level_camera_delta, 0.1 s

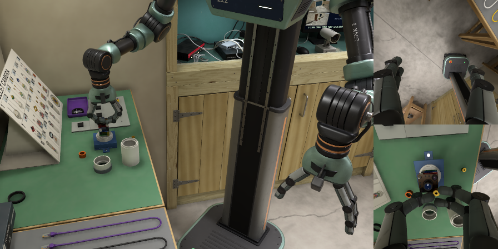R -265 688 1098, 3 100 1, 97 -3 23, 2, tips 0 -11 129, 12 12 131, -12 4 129. L 276 538 547, 0 100 0, -82 0 58, 126, tips 0 75 145, 12 -74 147, -12 -74 147. Base. Camera 1627, 1 53 85, 100 -3 0

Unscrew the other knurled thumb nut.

R500500500500499500499t500501500i500499499m500500500 L500500500500500500500 B500500500
